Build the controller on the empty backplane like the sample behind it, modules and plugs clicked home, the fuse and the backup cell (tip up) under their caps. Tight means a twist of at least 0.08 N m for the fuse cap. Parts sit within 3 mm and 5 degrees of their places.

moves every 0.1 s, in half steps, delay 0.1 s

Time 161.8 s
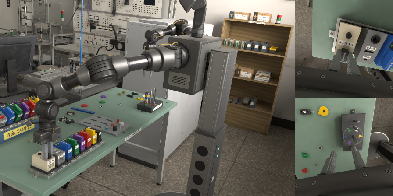C519 R512636779500600500596500472039e565544797 L408674535501600499546500589016e460573538

L500498500
hold
hold
L500500500500500500510
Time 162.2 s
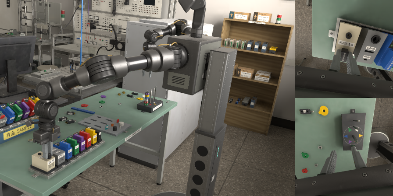C519 R512636778500600500596500472039e565544797 L408674535502600499546500589016e461572537

L500500500500500500509
hold
L500496500
L501478502
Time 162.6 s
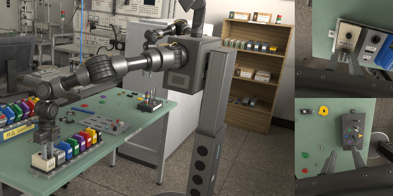C519 R512636778500600500596500472039e565544797 L408674535502600499546500589025e461572537

L505458511500496500500
L518454545500484500500
L533464579500470500507
L543478608500460500500
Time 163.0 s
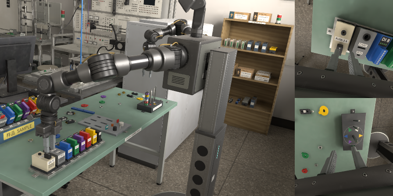C519 R512636778500600500596500472039e565544797 L410666540502600499540500592025e463569534

L548488619500454500500
Re502500499 L550498624500454500500e489494509
L550500624500454500500
L551500626500452500500
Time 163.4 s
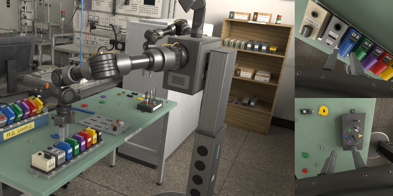C519 R512636779500600500596500472039e565544797 L419664561501600499514501599032e464568533

L550500624500452500500
L550500624500454500500
L550500624502454499500
L550500624502452499500e448502575
